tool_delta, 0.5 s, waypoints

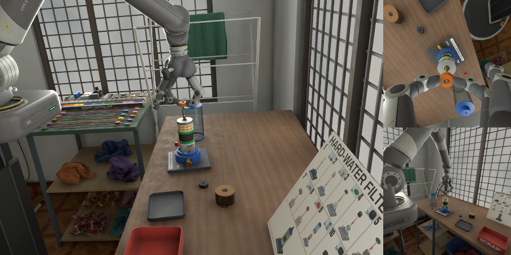R -59 369 1110, 0 100 0, -86 -1 51, 24, tips 0 -26 158, 30 95 176, 0 21 159, -30 94 176. Base. Camera 1437, -3 38 92, 100 8 0

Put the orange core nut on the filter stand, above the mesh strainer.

R501499542500500500485t500507498i500500500m500488495r500500500 B500500500
